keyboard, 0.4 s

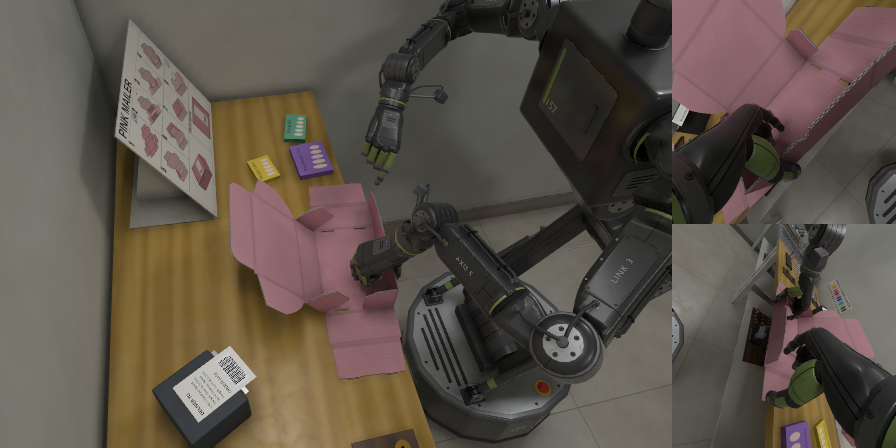R 129 835 863, -22 97 -11, -9 -13 -99, 45, tips 15 6 125, 15 88 126, 6 43 75, -10 40 66, -22 39 60. L 116 899 611, 10 99 -2, 99 -11 -9, 40, tips 15 -10 125, 14 -86 125, 6 -44 72, -10 -40 64, -21 -39 58. Base. Camera 1680, 3 77 64, 100 -4 0

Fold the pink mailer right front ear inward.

R> d3 f43 s4 i1 q5 j2 x1 L> x2
